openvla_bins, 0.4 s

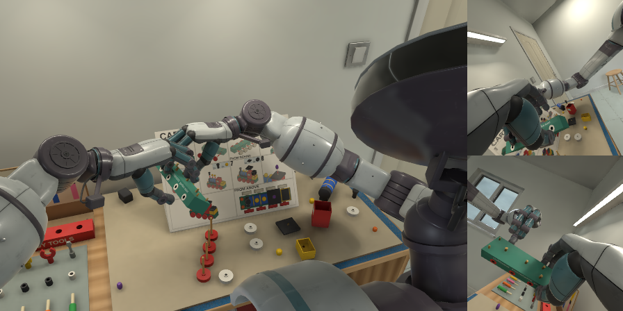R -141 36 927, -60 80 5, -63 -43 -64, 45, tips 22 25 153, 34 90 154, 9 89 155. L -118 65 798, 42 56 71, -66 73 -19, 46, tips 21 -25 153, 34 -91 154, 9 -91 154. Base. Camera 822, 2 -83 -56

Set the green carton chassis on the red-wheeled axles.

159 132 117 118 111 139 63 128 128 128 128 128 128 128 128 128 152 129 128 138 148 121 98 128 128 128 128 128 128 128 128 128 128 128 128
